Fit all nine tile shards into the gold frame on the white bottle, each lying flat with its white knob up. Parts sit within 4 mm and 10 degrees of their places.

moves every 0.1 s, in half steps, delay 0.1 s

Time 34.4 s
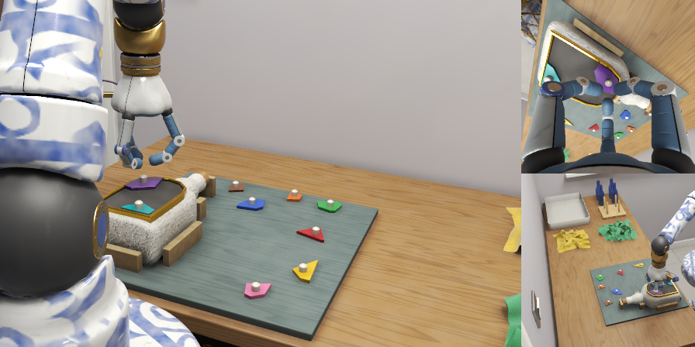C522 R457582467500600499534501594018t500483632i515509632m485508632e456482395

R527490472500486500500
R546500455500476500500
R563512439500464500500
R572522429500458500500
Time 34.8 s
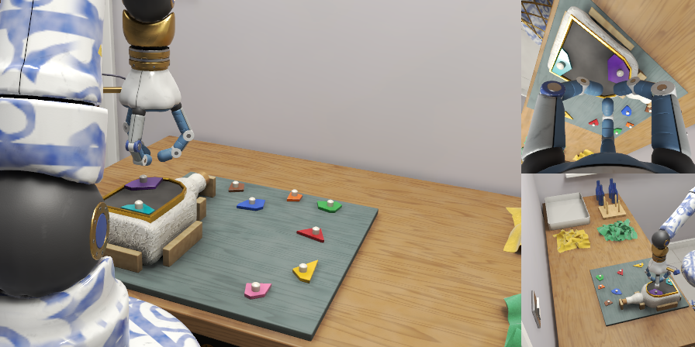C522 R464581459500600500520500598018t500483632i515509632m485508632e460478388

R575526425500458500500
R575530424500456500500
R575534424500454500500
R575536425500454500500
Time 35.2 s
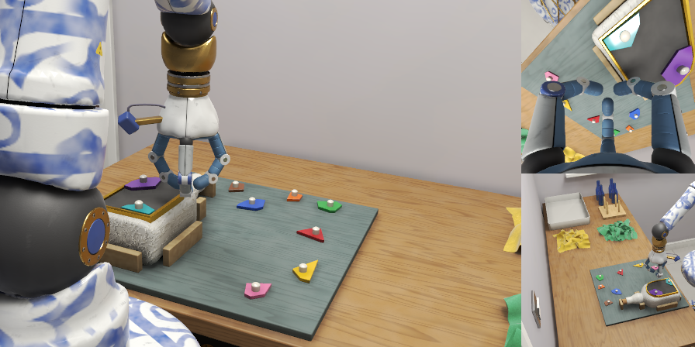C522 R479587445500600500491500600018t500483632i515509632m485508632e463476381

R573536425500456500500
R569536430501456498500
R561538436499458498500
R549536449498466499500
